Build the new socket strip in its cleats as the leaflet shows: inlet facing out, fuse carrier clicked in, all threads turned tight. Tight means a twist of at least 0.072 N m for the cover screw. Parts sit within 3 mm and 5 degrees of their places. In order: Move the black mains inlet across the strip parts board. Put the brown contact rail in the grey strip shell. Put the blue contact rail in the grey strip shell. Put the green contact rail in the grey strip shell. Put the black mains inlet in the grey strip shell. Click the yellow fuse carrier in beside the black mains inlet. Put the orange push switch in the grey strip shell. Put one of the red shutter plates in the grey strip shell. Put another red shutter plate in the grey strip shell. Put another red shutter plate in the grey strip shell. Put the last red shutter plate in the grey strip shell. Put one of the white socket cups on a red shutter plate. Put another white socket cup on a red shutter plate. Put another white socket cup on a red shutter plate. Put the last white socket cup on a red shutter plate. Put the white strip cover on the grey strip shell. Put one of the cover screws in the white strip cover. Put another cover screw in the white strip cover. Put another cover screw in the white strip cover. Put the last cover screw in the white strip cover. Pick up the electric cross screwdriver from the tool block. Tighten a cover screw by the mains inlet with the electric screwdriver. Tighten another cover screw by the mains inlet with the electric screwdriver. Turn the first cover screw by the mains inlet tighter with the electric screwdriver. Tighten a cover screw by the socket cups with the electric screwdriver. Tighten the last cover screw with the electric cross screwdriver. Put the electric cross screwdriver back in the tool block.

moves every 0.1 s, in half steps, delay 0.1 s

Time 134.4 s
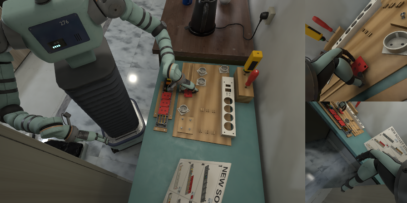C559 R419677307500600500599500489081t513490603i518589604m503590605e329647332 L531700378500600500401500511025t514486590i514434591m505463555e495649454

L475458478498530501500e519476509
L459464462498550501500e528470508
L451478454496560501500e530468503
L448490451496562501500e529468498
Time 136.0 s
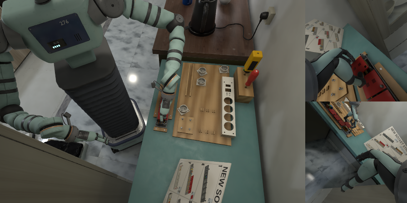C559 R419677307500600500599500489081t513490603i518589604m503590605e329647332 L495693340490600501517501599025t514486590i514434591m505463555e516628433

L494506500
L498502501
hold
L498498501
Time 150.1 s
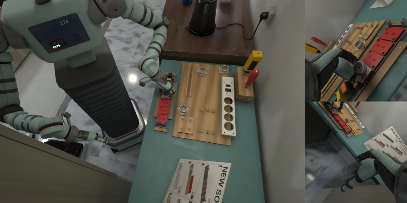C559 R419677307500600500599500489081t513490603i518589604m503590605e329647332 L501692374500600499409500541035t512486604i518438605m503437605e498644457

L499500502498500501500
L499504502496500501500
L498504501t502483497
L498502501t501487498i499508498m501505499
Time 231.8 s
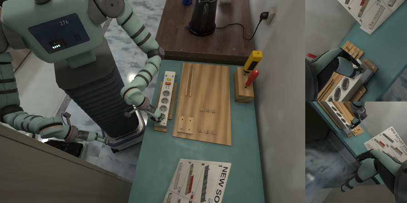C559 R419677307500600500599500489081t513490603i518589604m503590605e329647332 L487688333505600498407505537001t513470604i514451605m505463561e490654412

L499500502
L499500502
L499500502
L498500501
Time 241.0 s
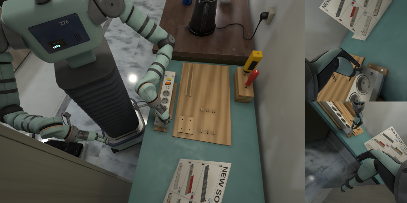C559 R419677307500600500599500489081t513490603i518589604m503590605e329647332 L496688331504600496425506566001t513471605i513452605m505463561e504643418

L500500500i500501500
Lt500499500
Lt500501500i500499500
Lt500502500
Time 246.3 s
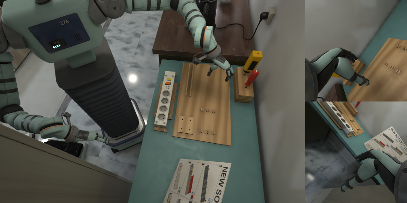C559 R419677307500600500599500489081t513490603i518589604m503590605e329647332 L562651368501600498409501541066t513501605i518423606m503423606e519608450

L584476550502486499500
L582476550502488499500
L582476550501488498500
L582476550499488498500
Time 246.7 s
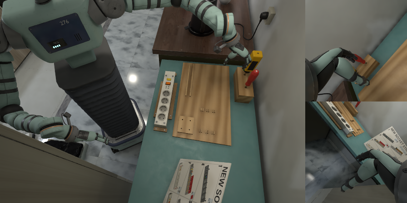C559 R419677307500600500599500489081t513490603i518589604m503590605e329647332 L581646379500600499405500532066t513502605i518423606m503423606e520604451

L582476550500488500500
L579476547502488499500
L574478544502490499500
L557486535502492499500
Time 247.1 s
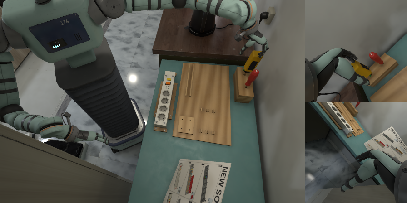C559 R419677307500600500599500489081t513490603i518589604m503590605e329647332 L600642390499600499403499524066t513502605i518423606m503423606e521603446

L539494524501494498500
L519500513501496498500
L504506505
L498506501
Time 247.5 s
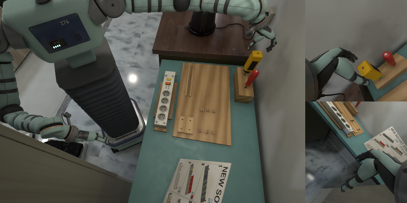C559 R419677307500600500599500489081t513490603i518589604m503590605e329647332 L608642395499600500402499520066t513502605i518423606m503423606e522603439

L496502501
L496500501
hold
hold
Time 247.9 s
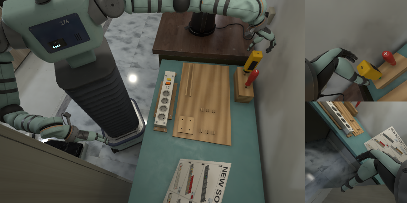C559 R419677307500600500599500489081t513490603i518589604m503590605e329647332 L608643394500600500402500520066t513502605i518423606m503423606e522604439

hold
hold
hold
L494494502
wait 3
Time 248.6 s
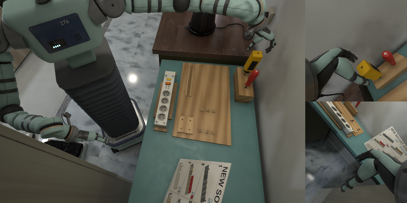C559 R419677307500600500599500489081t513490603i518589604m503590605e329647332 L608643394500600500402500520066t513502605i518423606m503423606e522604439

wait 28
L496496501
L499508498t500492500i500505500m500503499
L501520496500502500500t500480500i500512500m500507499
L501528498t501469497i499519499m500510499
L500534500t500504499i500495500m500497500
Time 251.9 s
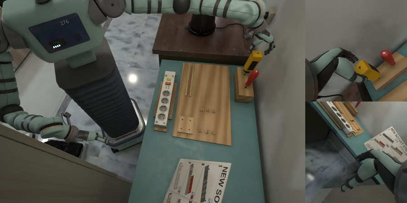C559 R419677307500600500599500489081t513490603i518589604m503590605e329647332 L608646394499600500402499521047t513489606i518431606m503428605e522605437

L498534501t500514499i500489500
L498532501t500517499i501488499
L499520502t500507499i500496499
L497506503t500502500
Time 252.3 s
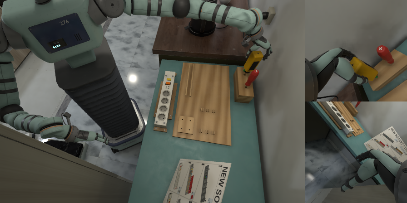C559 R419677307500600500599500489081t513490603i518589604m503590605e329647332 L609654393499600500402499521063t513498604i518422605m503424605e522609436

L494498502t500499500i500501500
hold
hold
Lt500497500i500504500m500503500
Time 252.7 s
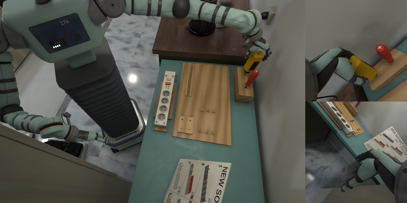C559 R419677307500600500599500489081t513490603i518589604m503590605e329647332 L608655394500600500402500521062t513498604i518423605m503424605e522610436

Lt500491500i500510500m500509500
Lt500487500i500513500m500512500
Lt500488500i500512500m500512500
Lt500497500i500503500m500501500
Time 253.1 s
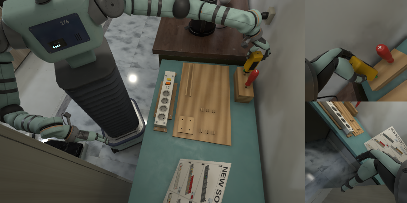C559 R419677307500600500599500489081t513490603i518589604m503590605e329647332 L609655394500600500402499521043t513489604i518434605m503433605e522610436

Lt501487498i500508499m500502499
Lt502474494i500516497m500505498
Lt502470491i499521495m500508498
hold
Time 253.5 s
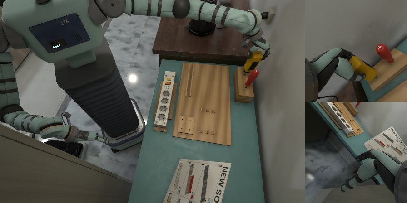C559 R419677307500600500599500489081t513490603i518589604m503590605e329647332 L608655394500600500402500521037t513485604i518434605m503436604e522610436

Lt503469490i499525493m500511497
hold
Lt504471491i500524494m501511498
Lt503472492i499521495m501509498
L498492501t503476494i499518496m500508499
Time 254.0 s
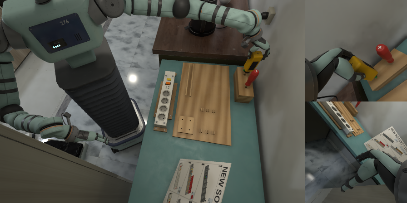C559 R419677307500600500599500489081t513490603i518589604m503590605e329647332 L608655394500600500402500521036t512485604i518435605m503437604e522610436

L496476501t503479495i499516497m500507499
L496456501t502480495i500515497m500506498
L496436501t502482496i500514497m500505498
L494424502t502483496
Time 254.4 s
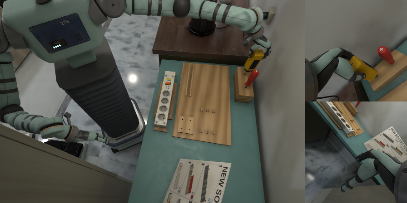C559 R420677307500600500599500489081t513490603i518589604m503590605e329647332 L609651394499600500402499521037t513485604i518435605m503437605e522608436

L494430502t502481496i499515497
L494444502t502479495i499516497m500506499
L496462501t502476494i499518496m500507499
L496476501t503475494
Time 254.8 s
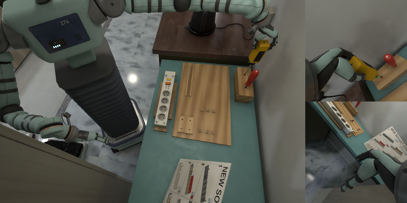C559 R419677307500600500599500489081t513490603i518589604m503590605e329647332 L608638394500600500402500521037t513486604i518435605m503437605e523602437

L496484501
L496488501
L495490504t502476494
hold
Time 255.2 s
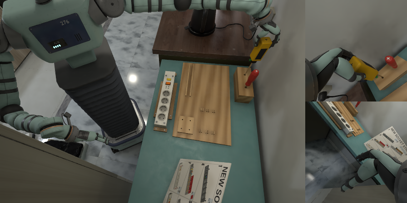C559 R420677307500600500599500489081t513490603i518589604m503590605e329647332 L609635393499600500402499521037t513486604i518435605m503437605e523601437

Lt502478495i499517497
Lm500506498
L494492500499502498500i499516496
L484480503499508498500t502479495
